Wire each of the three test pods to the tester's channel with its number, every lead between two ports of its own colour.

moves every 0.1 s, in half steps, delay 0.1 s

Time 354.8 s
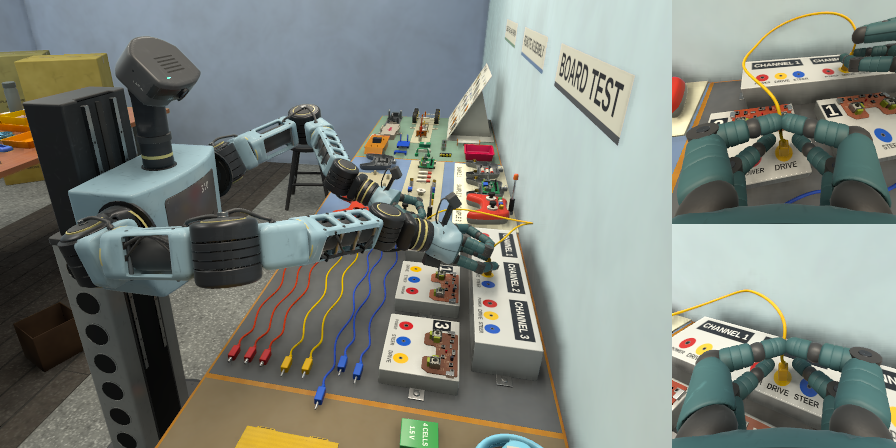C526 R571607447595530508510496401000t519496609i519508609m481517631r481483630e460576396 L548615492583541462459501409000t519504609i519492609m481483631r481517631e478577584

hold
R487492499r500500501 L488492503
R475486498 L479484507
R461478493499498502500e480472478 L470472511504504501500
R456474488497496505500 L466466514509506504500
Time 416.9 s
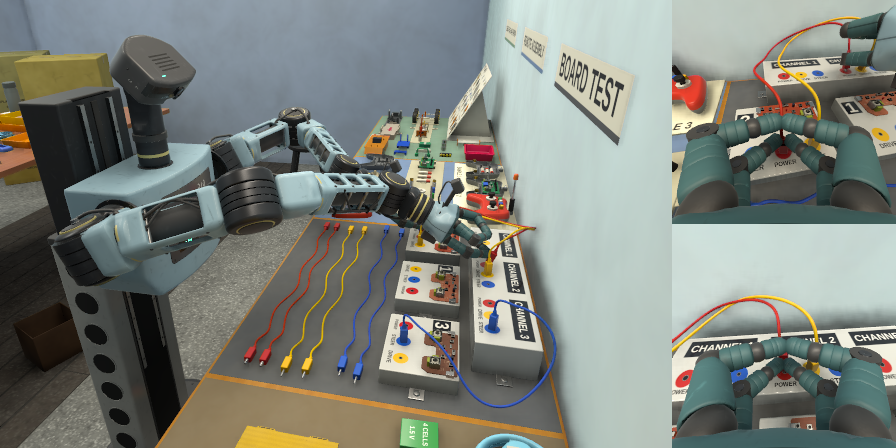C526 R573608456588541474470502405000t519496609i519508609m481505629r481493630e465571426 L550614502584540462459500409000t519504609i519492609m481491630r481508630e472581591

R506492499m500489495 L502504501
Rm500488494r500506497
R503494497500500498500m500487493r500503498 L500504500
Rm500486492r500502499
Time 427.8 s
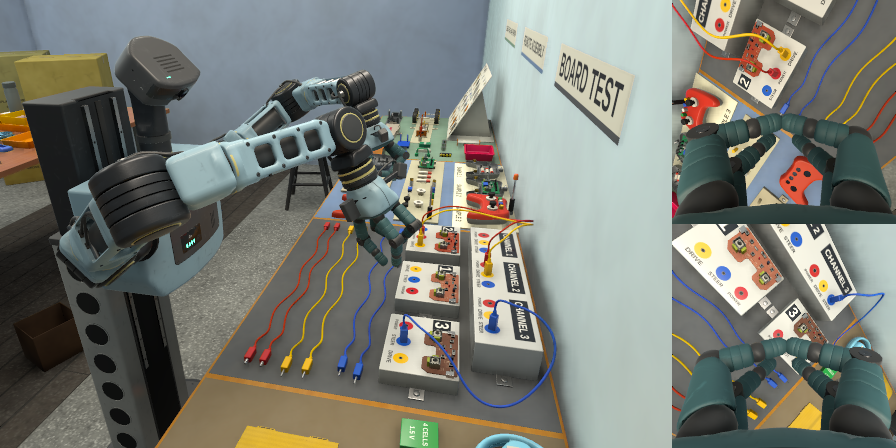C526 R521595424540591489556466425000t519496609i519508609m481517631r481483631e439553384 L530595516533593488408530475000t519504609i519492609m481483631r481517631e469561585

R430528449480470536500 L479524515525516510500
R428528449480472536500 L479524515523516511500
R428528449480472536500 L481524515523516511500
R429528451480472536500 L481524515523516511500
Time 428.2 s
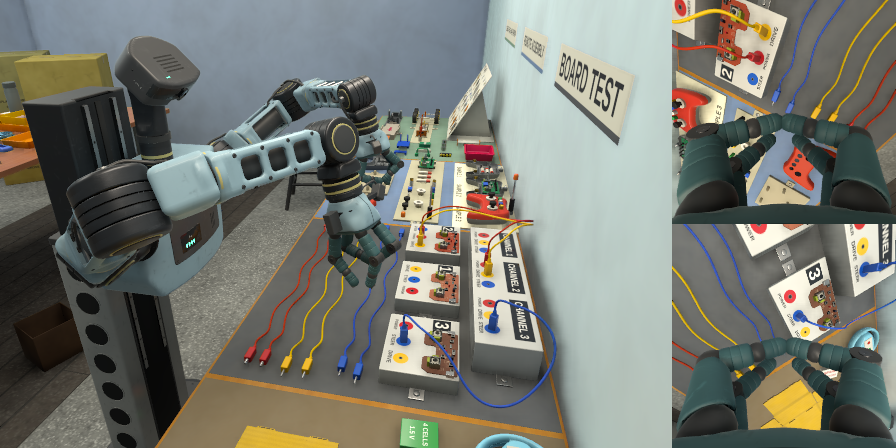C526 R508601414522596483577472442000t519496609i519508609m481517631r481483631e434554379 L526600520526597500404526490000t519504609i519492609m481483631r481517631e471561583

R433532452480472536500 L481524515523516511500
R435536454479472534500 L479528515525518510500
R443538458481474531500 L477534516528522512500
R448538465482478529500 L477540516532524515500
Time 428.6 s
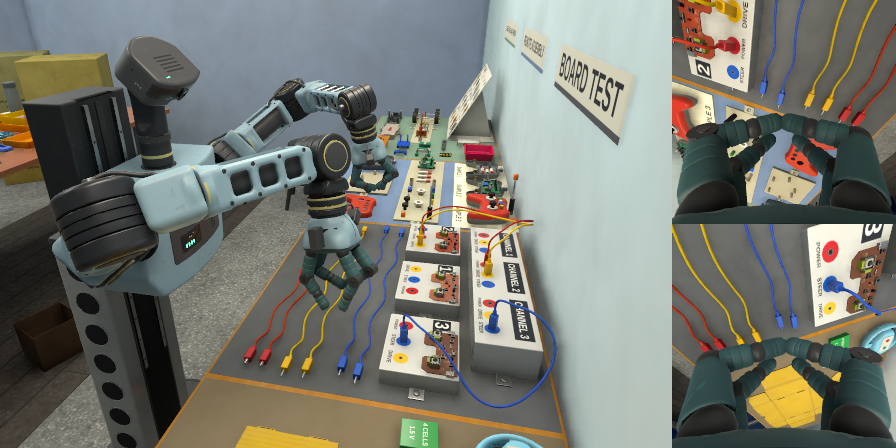C526 R498606407509596475588481457000t519496609i519508609m481517631r481483631e432556376 L523604522521597510402521502000t519504609i519492609m481483631r481517631e472560582

R454542470484480527500 L479546515537526516500
R458546473484480527500e501508496 L480550513537526516500e521492468
R463546476485480524500e501506498 L482550511534524514500e521492468
R468542479487482522500 L486544510530520513500
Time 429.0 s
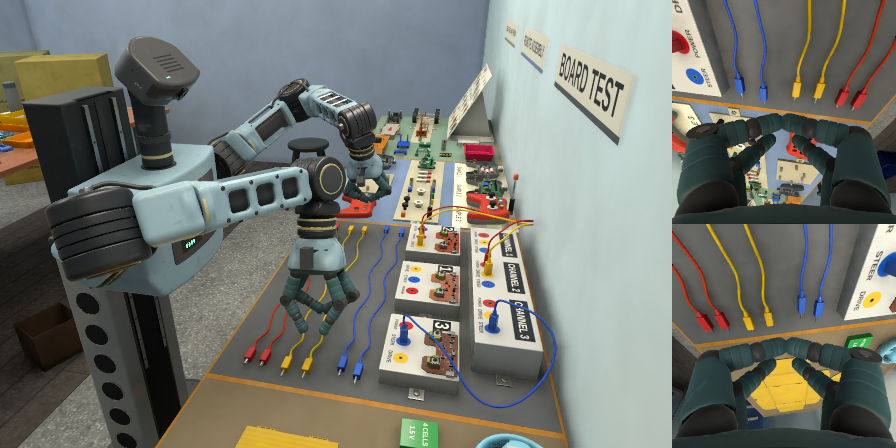C526 R489614401497594465596493472000t519496609i519508609m481517631r481483631e430558374 L519614525515594530403508522000t519504609i519492609m481483631r481517631e475560577

R473532484492488516500 L489534507523516511500
R481522490495492512500 L491522506516510506500
R488512495 L495512503507506504500
hold
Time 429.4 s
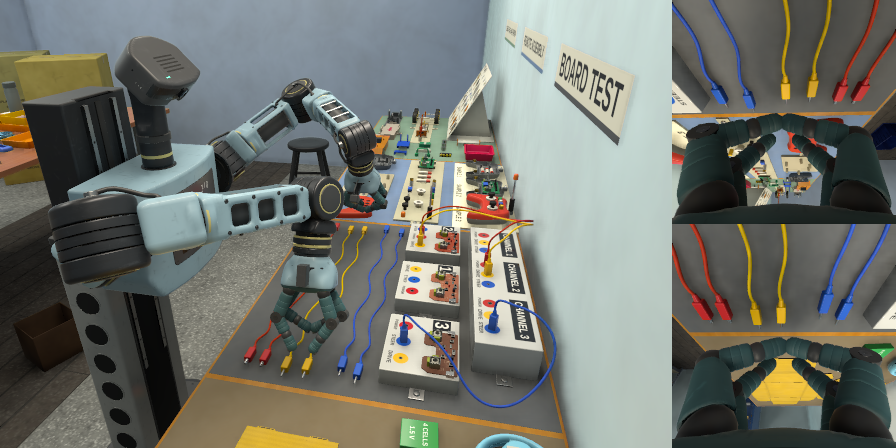C526 R486619399491592461598500478000t519496609i519508609m481517631r481483631e431559373 L518618526513591539405500530000t519504609i519492609m481483631r481517631e478559574

hold
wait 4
R500500502
hold
hold
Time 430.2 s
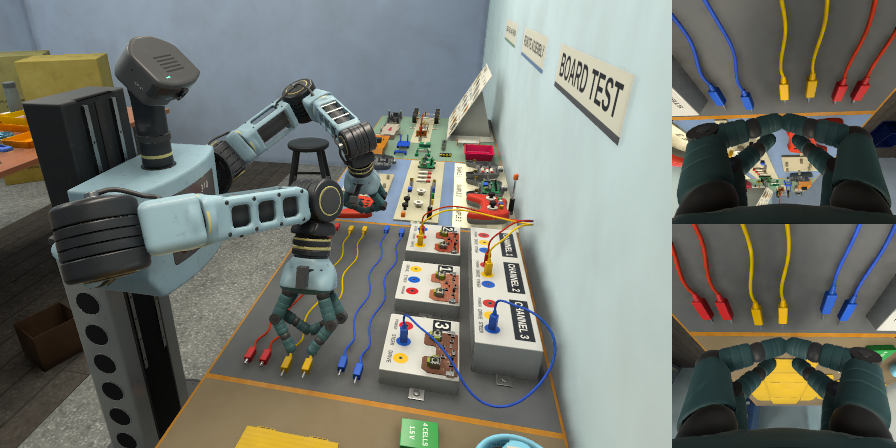C526 R486619399491592461598500478000t519496609i519508609m481517631r481483631e431560373 L518619527512591539405500530000t519504609i519492609m481483631r481517631e478560574

hold
R500506508500498500500 L496508491
R500516518 L491516482500502498500
R504528532500496500500 L489530470
R506538540500494500500 L487538464500502500500
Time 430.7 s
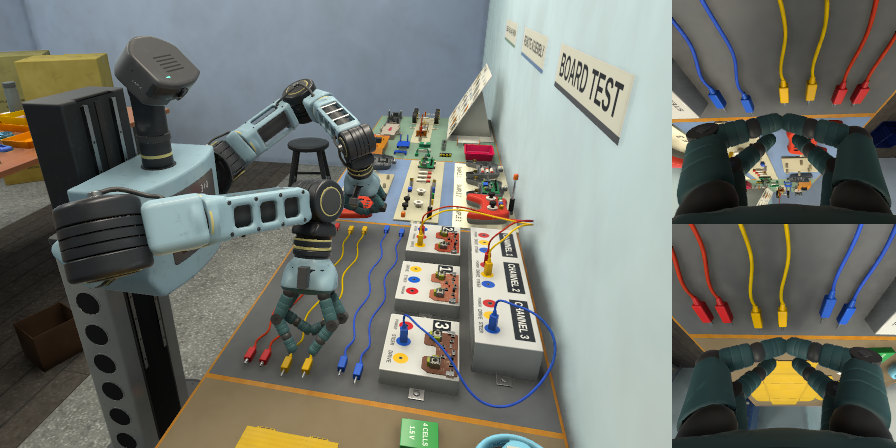C526 R486621401492591461598500479000t519496609i519508609m481517631r481483631e433560374 L517621525513591539405500531000t519504609i519492609m481483631r481517631e479560572

R507536535 L488538468500502500500
R505532528 L492532475
R502528516 L494526485
R500526508 L498524490
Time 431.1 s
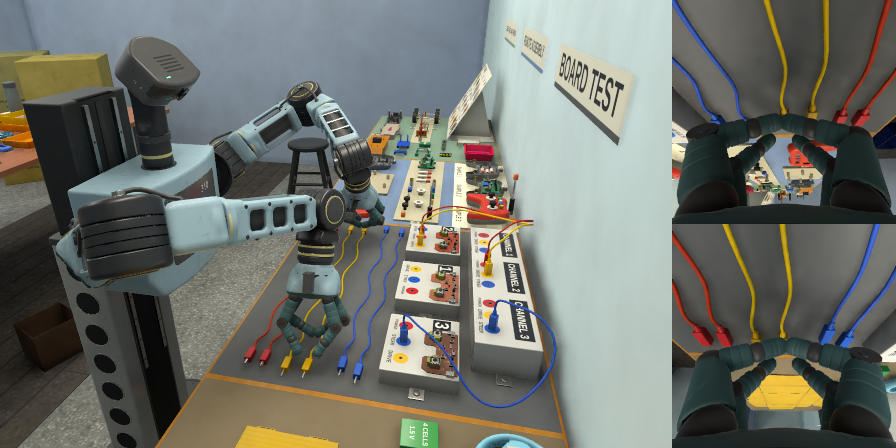C526 R487627407492591460598500481000t519496609i519508609m481517631r481483631e438561377 L516627519513591539405500532000t519504609i519492609m481483631r481517631e482561568

R500522502 L501524496
R504518499 L503520497
R508512498 L506514499
R508508498 L508506498
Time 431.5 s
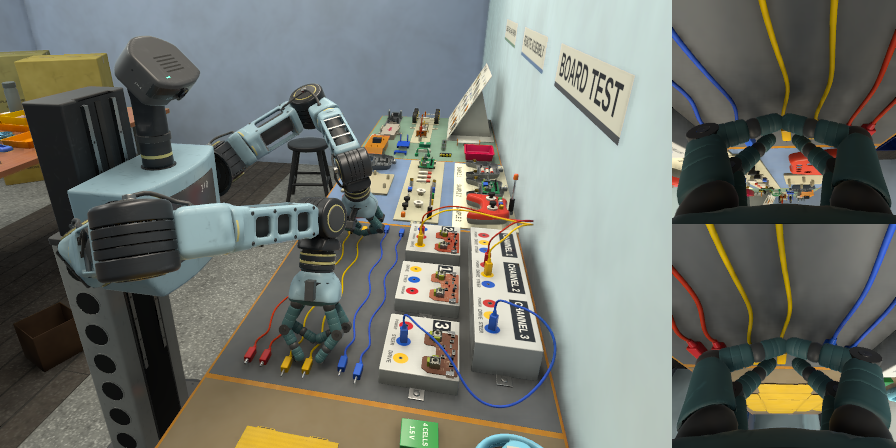C526 R488631407492591460598500481000t519496609i519508609m481517631r481483631e439562377 L516631518513591539405500532000t519504609i519492609m481483631r481517631e483562567

R504506499 L504506499
R498508500 L498506500
R494506501 L494506501
hold
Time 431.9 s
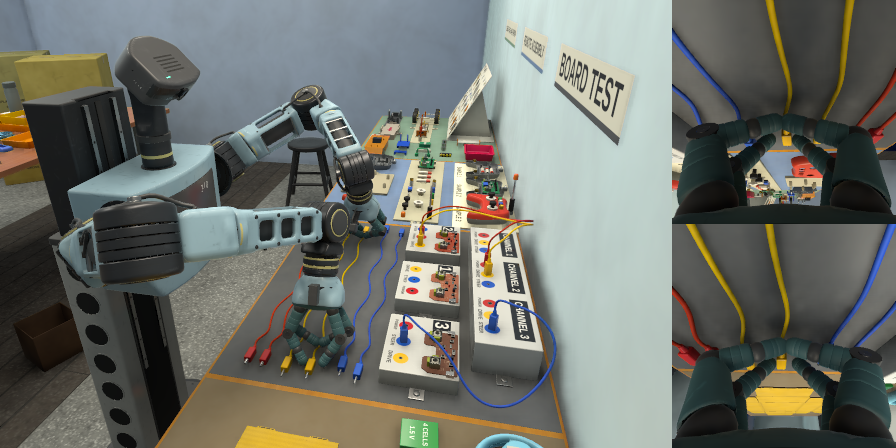C526 R489632407492592460598500481000t519496609i519508609m481517631r481483631e439563377 L517632518513591539405500532000t519504609i519492609m481483631r481517631e484563566

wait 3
Rr500499500 Lm500501501
Rr500499501
Rr500498501 L499500502m500502501
hold
hold
Lm500500499
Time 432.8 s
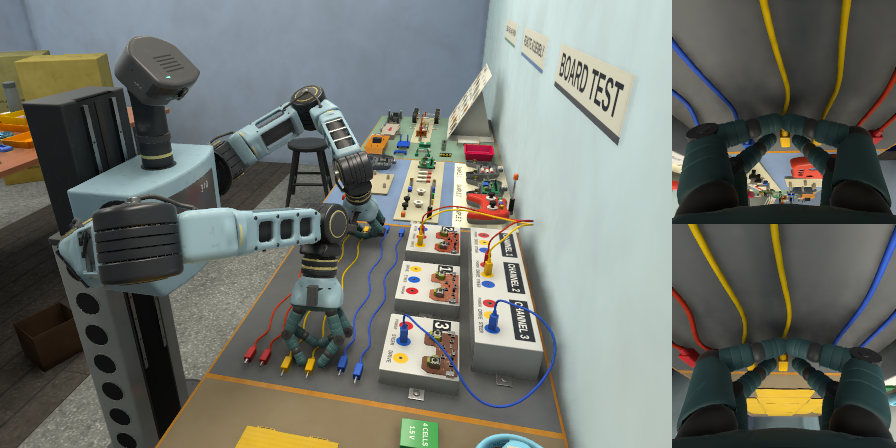C526 R488632407492592460598500481000t519496609i519508609m481517631r481483631e439563377 L517632518514591539405500532000t519504609i519492609m481484631r481517631e484563567

hold
Rr500498500 Lm500499498
Lm500498498
Lm500499500r500487496
Lm500513496r500500501
Rr500499500 Lm500515494r500494501
Lm500509497r500485493
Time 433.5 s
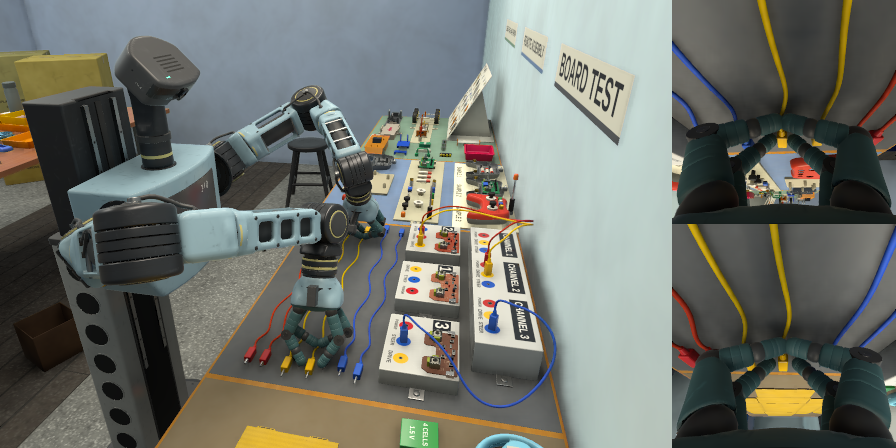C526 R488632407492592460598500481000t519496609i519508609m481517631r481483631e439563377 L517633519513591539405500532000t519504609i519492609m481487629r481513630e484563567

Rr500501500 Lm500513495r500485493
Lm500514493
Rr500502500 Lm500516492r500488494
Rr500502501
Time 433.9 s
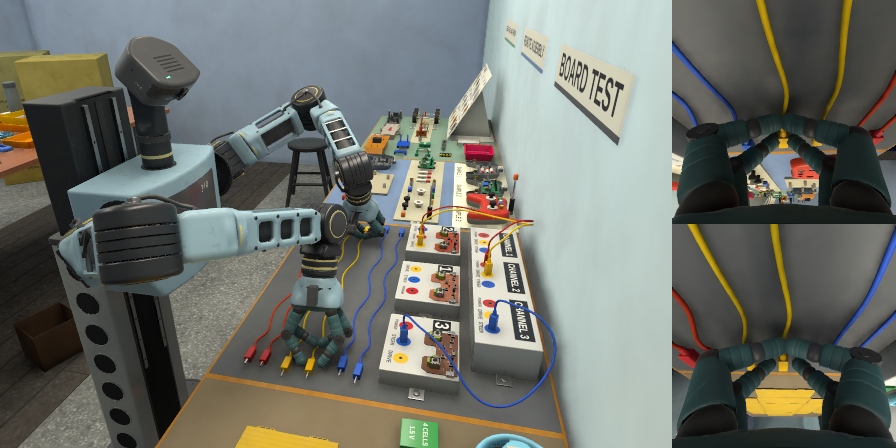C526 R488632407492592460598500481000t519496609i519508609m481517631r481483631e439563377 L517633519513591539405500532000t519504609i519492609m481488629r481511630e484563567

Rr500502501
hold
Rr500501500
Rr500500499
Rr500499498
hold
Rm500493501r500502499
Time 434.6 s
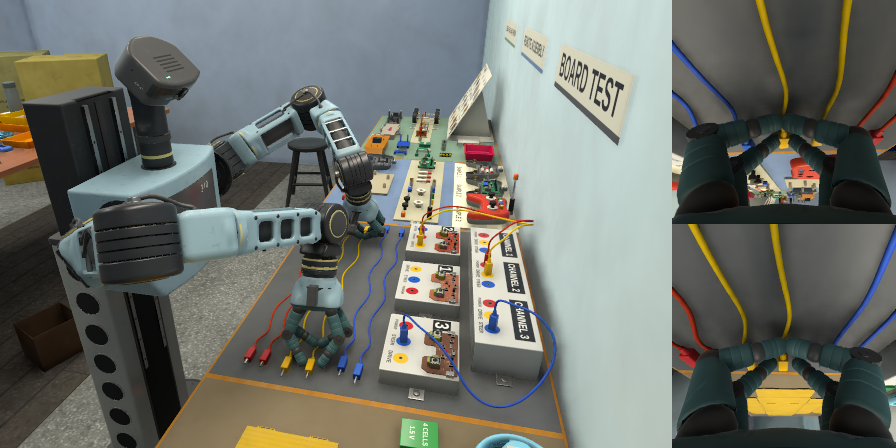C526 R488632407492592460598500481000t519496609i519508609m481517631r481484630e439563377 L517633519513591539405500532000t519504609i519492609m481489628r481512630e484563567

Rm500500501r500515494
Rm500495500
R498500500m500485494r500515494
Rr500514493
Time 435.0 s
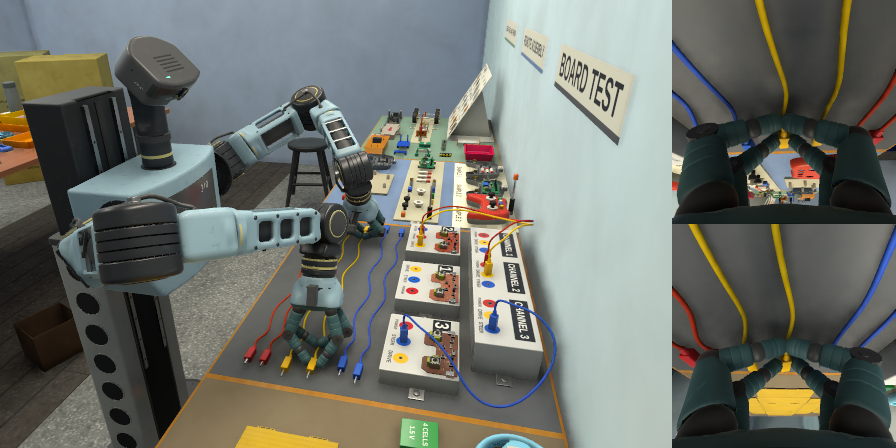C526 R488632407493591460598500481000t519496609i519508609m481515632r481491628e439563377 L516632519513591539405500532000t519504609i519492609m481489628r481512630e484563567

Rr500514493
Rr500514492
hold
hold
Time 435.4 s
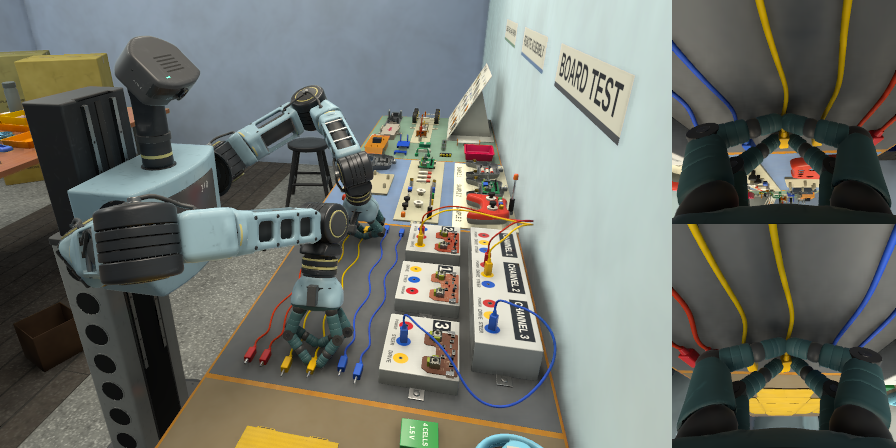C526 R488632407493591460598500481000t519496609i519508609m481514632r481492627e439563377 L517632519513591539405500532000t519504609i519492609m481489628r481512630e484563567

hold
hold
R499488502 L498486499
R500472502500500498500 L497472497e494484493
R504448501503504495500 L501452487496498499500
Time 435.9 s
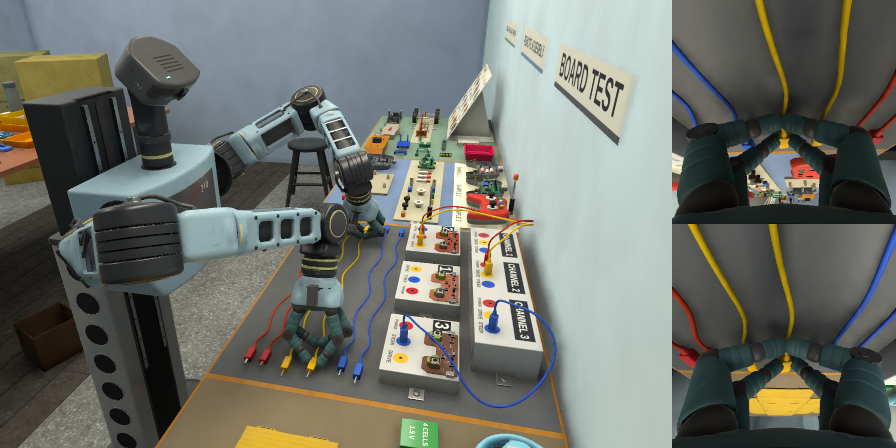C526 R488632407493592460598500481000t519496609i519508609m481514632r481492627e439562377 L517631519513591539405500532000t519504609i519492609m481489628r481512630e483562567

R508428498508508490500e474476496 L506436474491494496500
R512420491514514482500e464478488 L515424453482488492500
R517420486517518477500 L526418436473482490500
R520424481520522473500 L533418422466478488500
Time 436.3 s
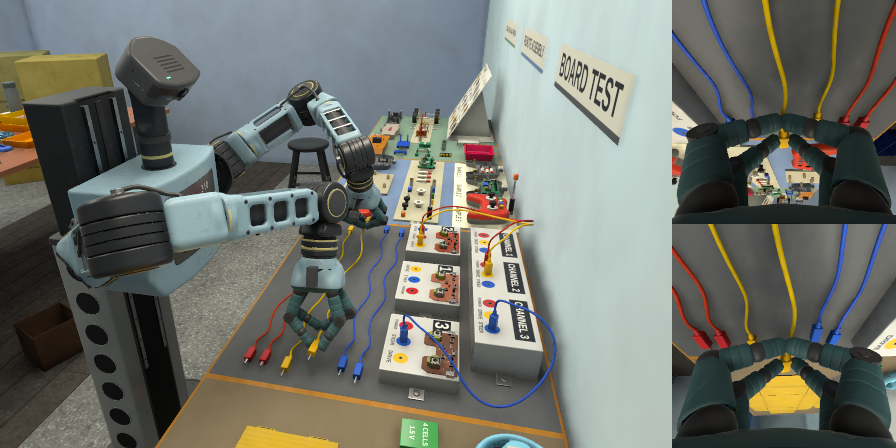C526 R490620407497594466597494476000t519496609i519508609m481515632r481492627e433559375 L518621513514593533404505527000t519504609i519492609m481489628r481512630e482558565

R522426480522524472500 L536420417462478487500
R523424478522526470500 L538422417462478487500
R522424478524526470500 L536422419461478485500
R521424476523526468500 L536424419461476485500
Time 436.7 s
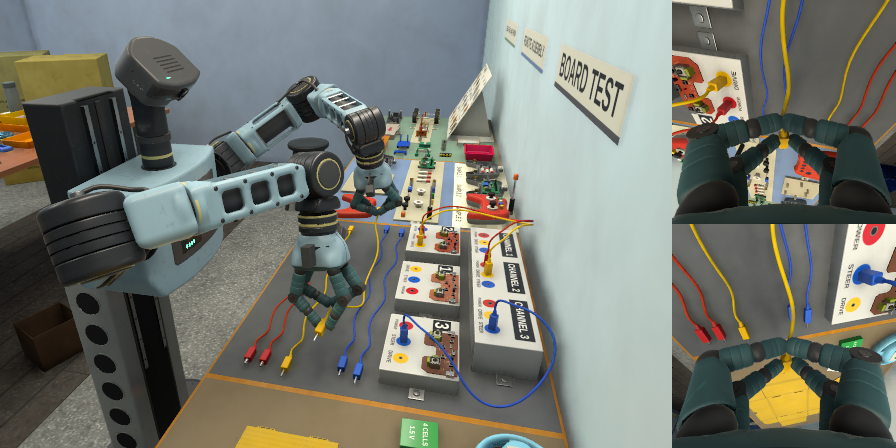C526 R495607403509597478590482461000t519496609i519508609m481515632r481492627e426559371 L525607498518597515402516512000t519504609i519492609m481489628r481512630e482555559

R521426476523526468500 L536424419461476485500e500482465
R521426476523526468500 L536426419461476485500e499482461
R523426476523526468500 L536424419461476485500e497482462
R523430474523526468500 L537426421461476485500
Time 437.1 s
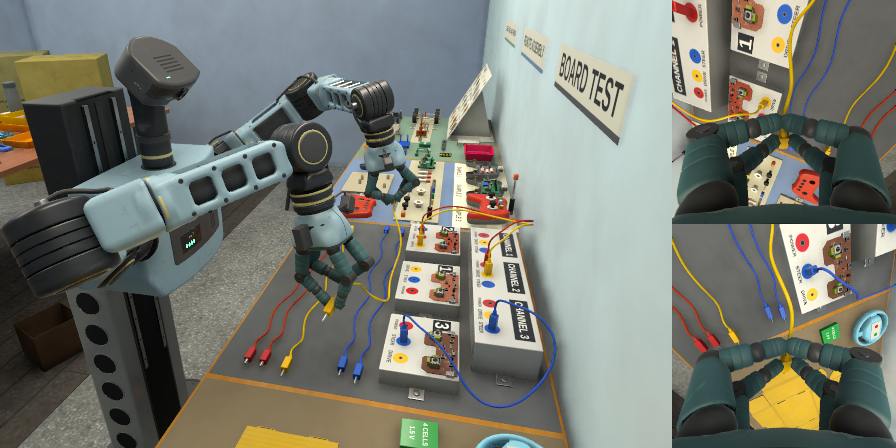C526 R499596400523597488580474446000t519496609i519508609m481515632r481492627e422559369 L531596486524597498403524496000t519504609i519492609m481489628r481512630e482553554

R523436474524526470500 L536430419459478485500
R524446472522524470500 L540440418459478483500
R524454470522524470500 L544450417459476483500
R525464467520522473500e477510489 L548464416461476483500
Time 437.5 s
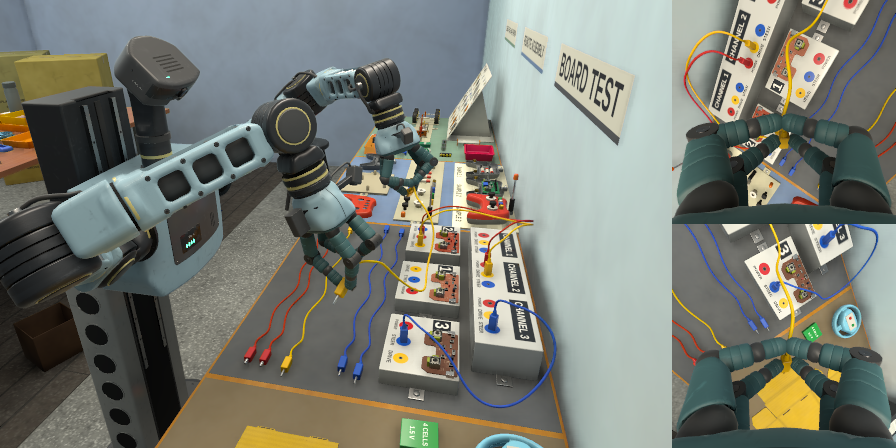C526 R504584395541591497564469429000t519496609i519508609m481515632r481492627e416561366 L538583469535591478408529474000t519504609i519492609m481489628r481512630e482551545

R525474467519520475500 L551478414461476485500
R525486465517520475500 L553490411461476483500
R526492465517520475500 L556502408459476483500
R526500465517518477500 L556506408459476483500
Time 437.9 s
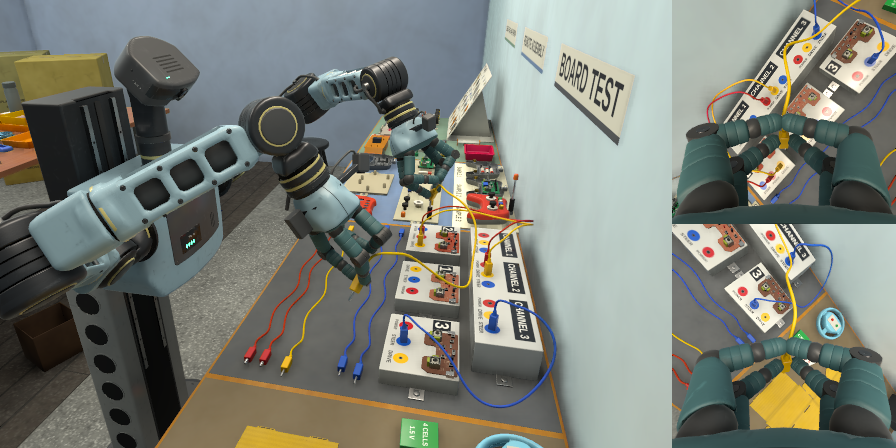C526 R509579389554584501549469419000t519496609i519508609m481515632r481492627e412564364 L547579454546581465415528455000t519504609i519492609m481489628r481512630e484553536

R527506467517518477500 L556510410459476483500
R526512473517518477500 L555512411459476483500
R526514479517520475500 L551516412461476483500
R524518490518522473500 L542520418463478484500
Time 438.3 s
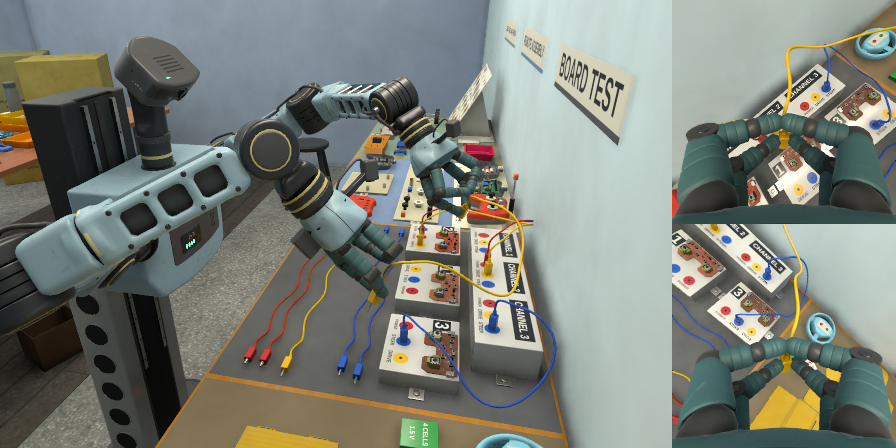C526 R514581383565576503536473411000t519496609i519508609m481515632r481492627e410568361 L558580438558567455426522437000t519504609i519492609m481489628r481512630e485558525

R523524501520524471500 L532522427466480486500
R520528516522524470500 L518526438470484489500
R517532529523524468500 L508528449475486490500
R516538539525526467500 L500530457479488491500e489510464
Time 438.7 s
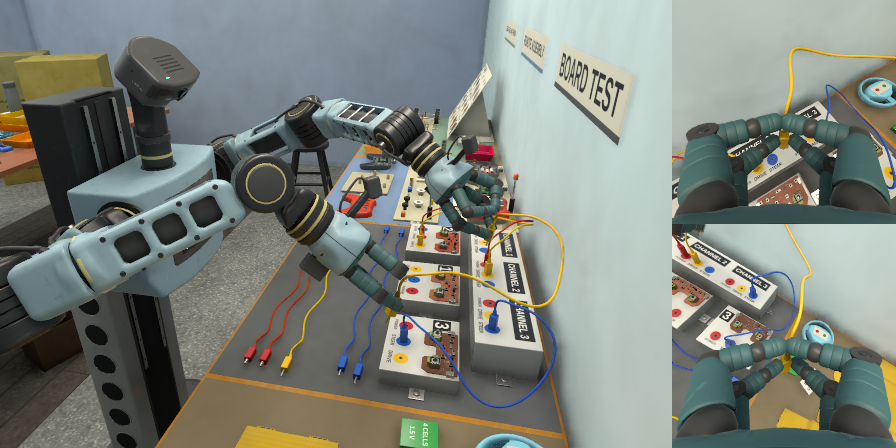C526 R519585383577564501519479404000t519496609i519508609m481515632r481492627e407574359 L563584425568554451435514425000t519504609i519492609m481489628r481512630e484562516

R514542550525526467500 L494532460481488490500
R512550557524524470500 L491536463482490492500
R512556559522522470500 L492542465484490494500
R513566552519518477500 L497550470486492495500
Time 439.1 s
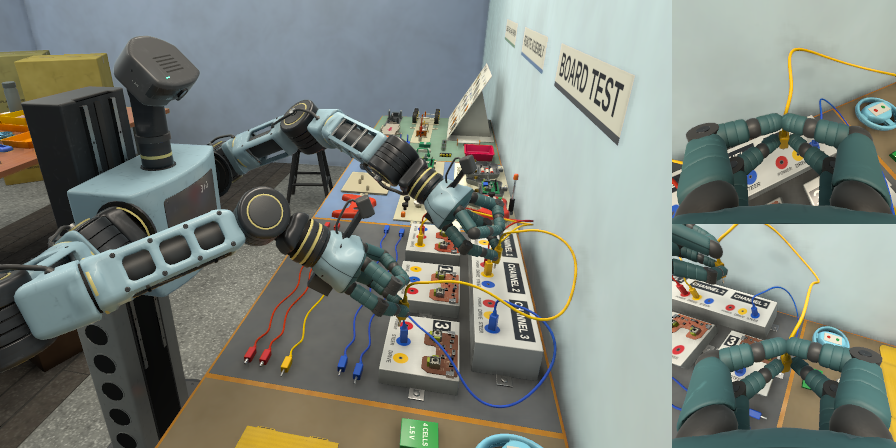C526 R521591389586550497502490401000t519496609i519508609m481515632r481492627e406577358 L563588418573546450440509420000t519504609i519492609m481489628r481512630e483563512

R513572544514512482500 L500554473
R511566528e525508502 L500548484e505538478
R507550519 L500534490e507534488
R502526510 L500520498
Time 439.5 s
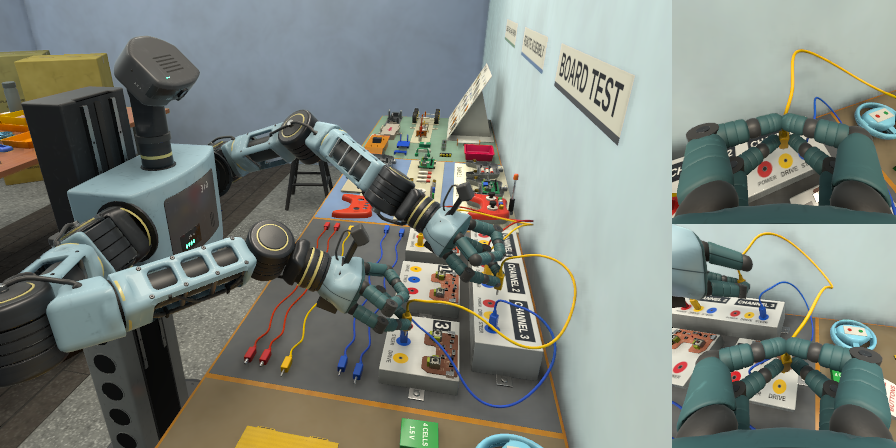C526 R524603397591541493493499400000t519496609i519508609m481515632r481492627e410579358 L563597413576542450443505418000t519504609i519492609m481489628r481512630e482567507

R499510506
hold
hold
hold
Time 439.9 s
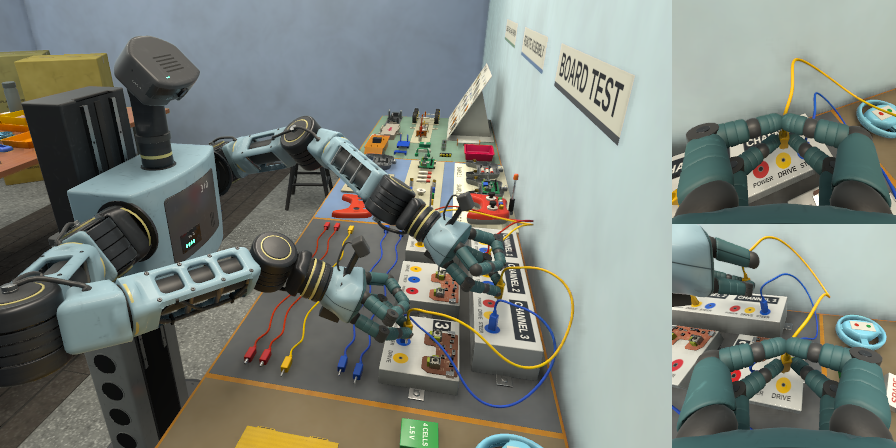C526 R524606398591540494493500400000t519496609i519508609m481515632r481492627e411579358 L563600412576542450443505418000t519504609i519492609m481489628r481512630e483570506

hold
hold
L498498507
hold
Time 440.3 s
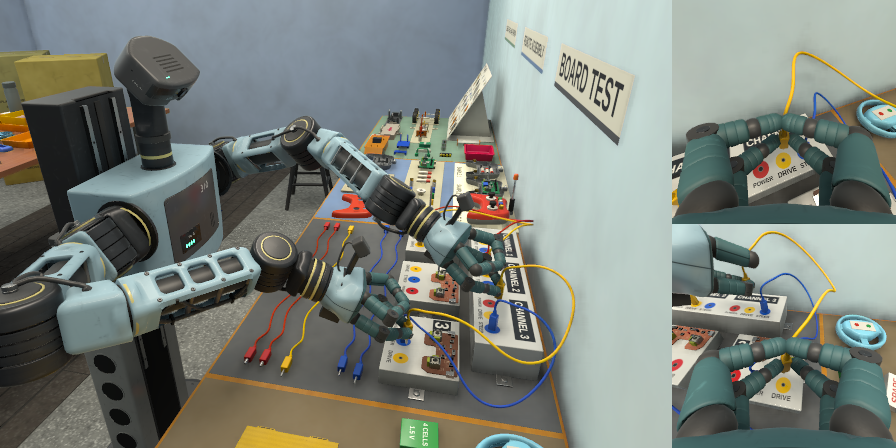C526 R524607398591540494493499400000t519496609i519508609m481515632r481492627e411579358 L563600412576542450443505418000t519504609i519492609m481489628r481512630e483570506

hold
hold
hold
R495506505496500499500 L495504505497498503500
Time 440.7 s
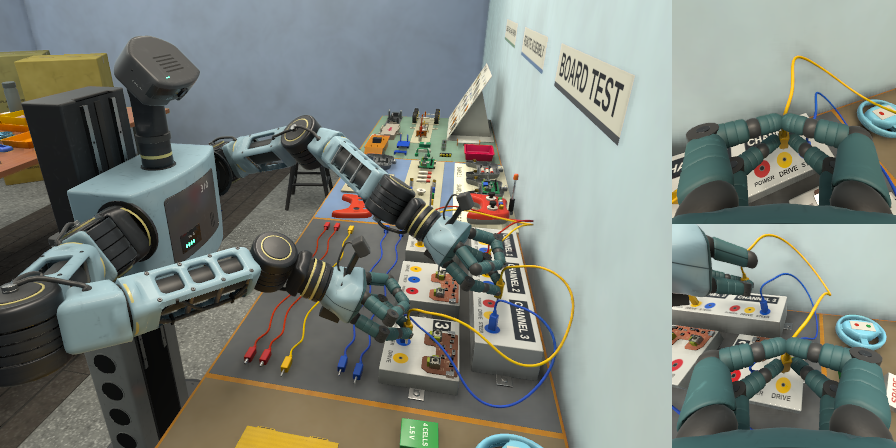C526 R524607398591540494493499400000t519496609i519508609m481515632r481492627e411579358 L563600413576542450443505418000t519504609i519492609m481489628r481512630e483569507

R491512506494500499500 L494510508495498505500
R486520510489500498500 L493516512492498508500
R486522510489502498500 L491520514492498508500
R488522509489500498500 L493520512494500508500
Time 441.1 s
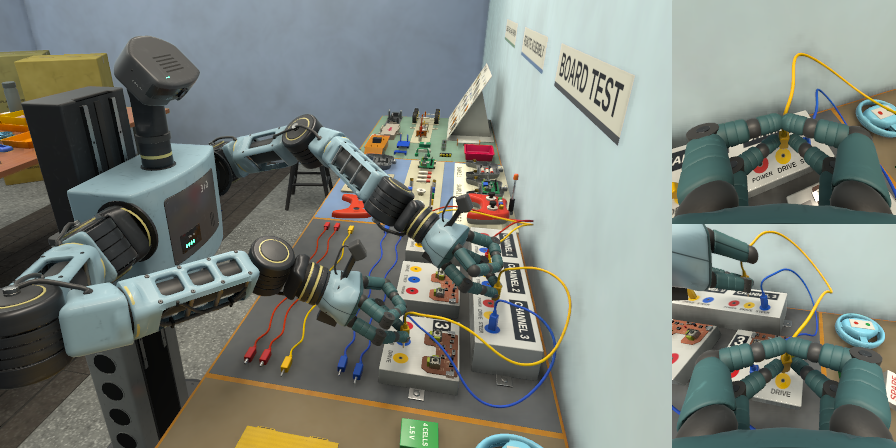C526 R523610399592539491493495400000t519496609i519508609m481515632r481492627e411580358 L562602414575543449444500417000t519504609i519492609m481489628r481512630e484569509

R491520506492500500500 L496518509495500505500
R497518505 L499516504
R500514502 L500516502
R503514503 L502514501
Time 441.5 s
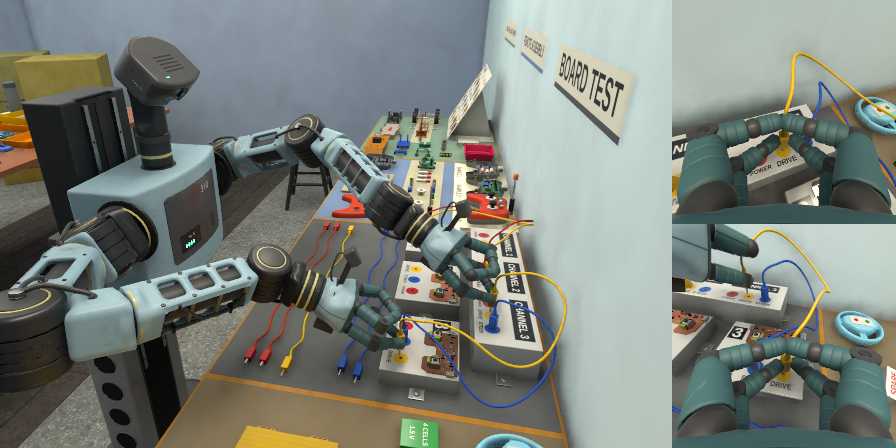C526 R522613399592539490493491401000t519496609i519508609m481515632r481492627e412581358 L562605414574543448444497417000t519504609i519492609m481489628r481512630e485570510

R502512501 L502514501
R503512503 L502512501
R502512501 L500512502
R500510502
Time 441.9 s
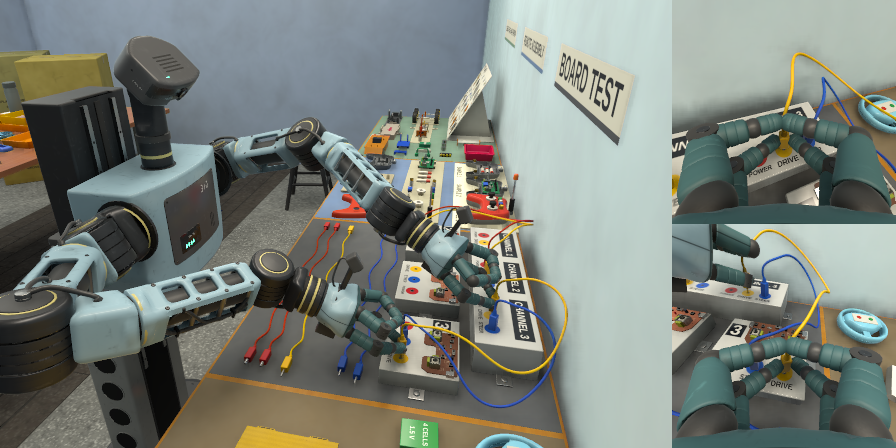C526 R523615399592539490493491401000t519496609i519508609m481515632r481492627e413582358 L563607414574543448444497417000t519504609i519492609m481489628r481512630e485571509

hold
hold
hold
hold
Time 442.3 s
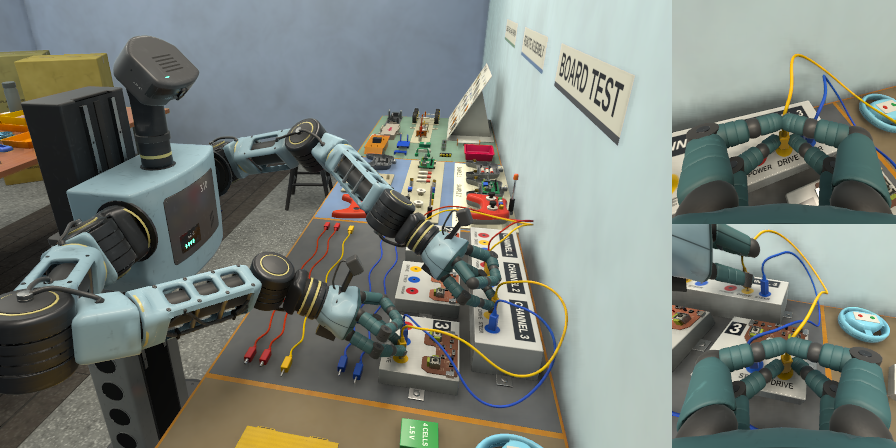C526 R523616399592539490493491401000t519496609i519508609m481515632r481493627e413582358 L563608414574543448444497417000t519504609i519492609m481489628r481512630e485572509

hold
hold
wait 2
R500508502 L499508502
R502514501 L499516502
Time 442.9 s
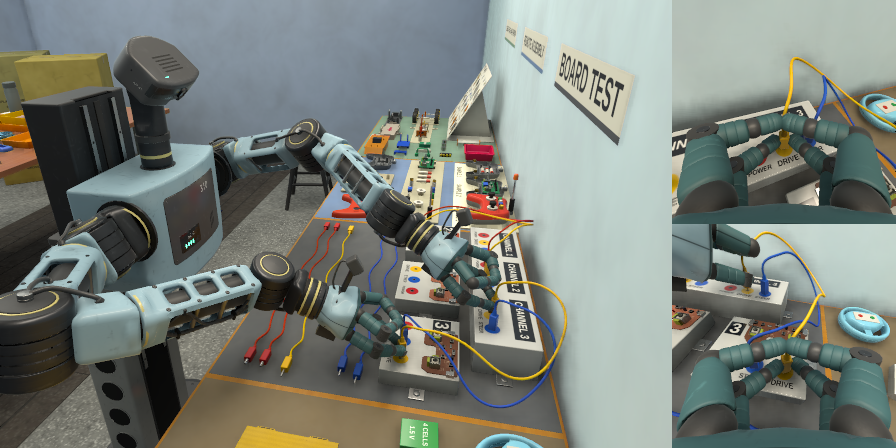C526 R523616399592539490493491401000t519496609i519508609m481515632r481493627e413582358 L563608414574543448444497417000t519504609i519492609m481489628r481512630e485572509

R502520501 L500520502
R504518499 L502520501
L500512502
R502508500
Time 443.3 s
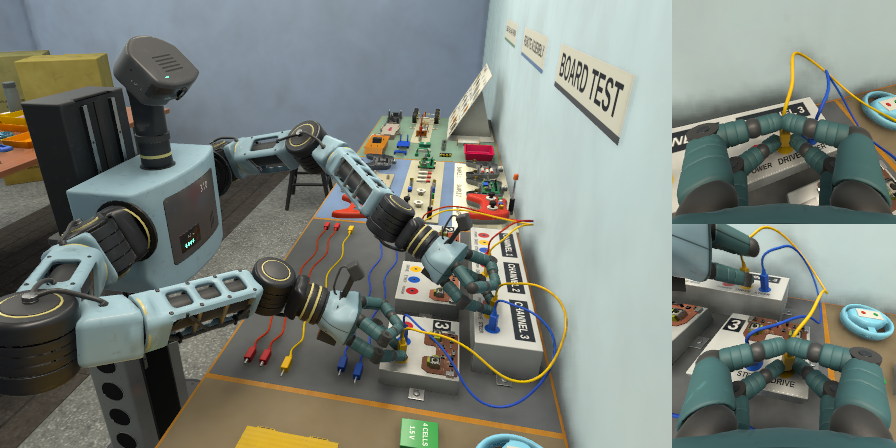C526 R523618399592539490493491401000t519496609i519508609m481515632r481494626e414583358 L563611414574543448444497417000t519504609i519492609m481490627r481513630e486573509

hold
L500506500
hold
hold
R499502502 L500502502
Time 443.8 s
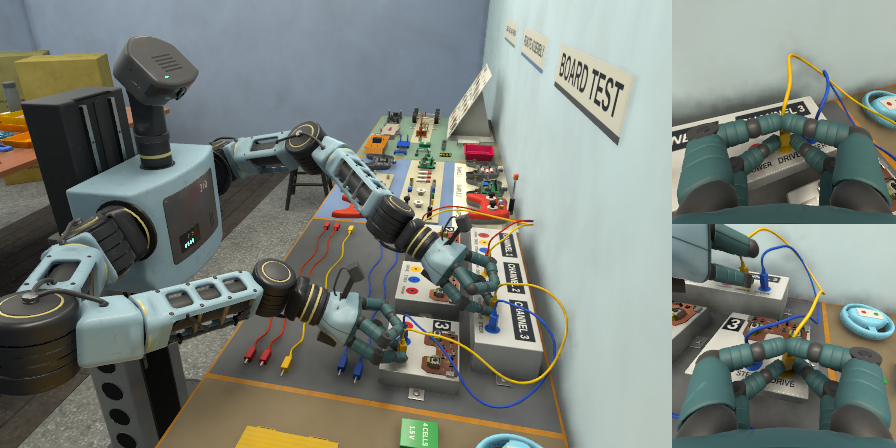C526 R523619399592539490493491401000t519496609i519508609m481516632r481494626e414583358 L563611414574543448444497417000t519504609i519492609m481490627r481513630e486573508

L499500502
R497502503
hold
hold
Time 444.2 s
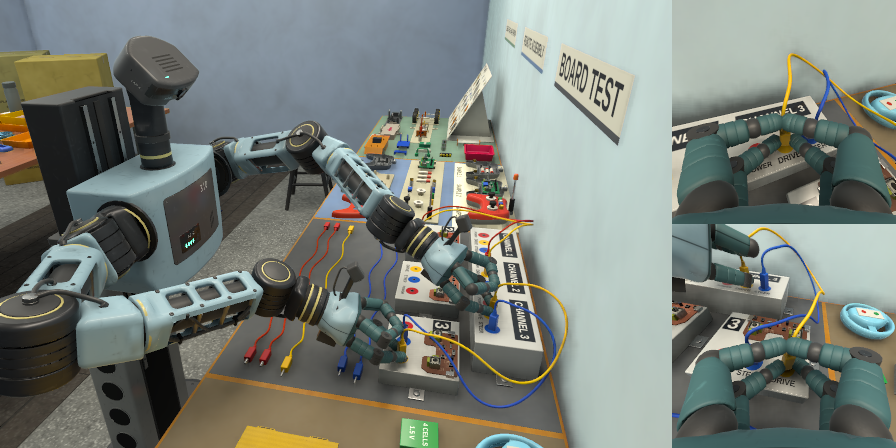C526 R523619399592539490493491401000t519496609i519508609m481516632r481494626e414583358 L563611414574543448444497417000t519504609i519492609m481490627r481513630e486573509

hold
Rm500503500r500490501
Rm500504500r500491501
Rm500505500r500492500
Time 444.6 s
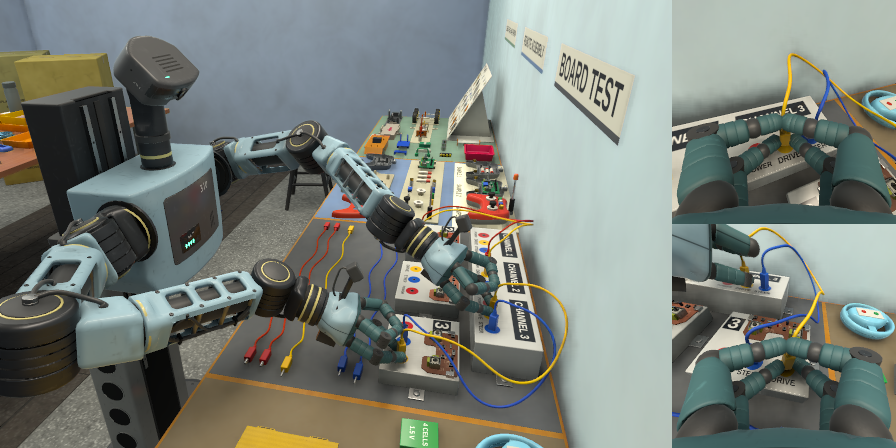C526 R523619399592539490493491401000t519496609i519508609m481518632r481489626e414583358 L563611414574543448444497417000t519504609i519492609m481490627r481513630e486573509

Rm500503500r500490501
Rm500500499r500493503
Rm500498499r500497503
Rr500501503
